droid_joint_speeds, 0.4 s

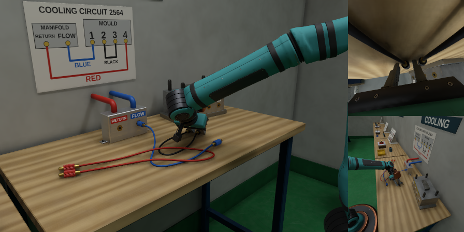R joints -6 -1 120 -52 77 117, 596 -111 15, 0 -77 -64, 100 0 0, 34. Camera 238 853 383, 41 -86 -29, -90 -43 -2

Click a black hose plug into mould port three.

[0.01, -0.04, 0.00, -0.03, -0.05, -0.09, 1.00]
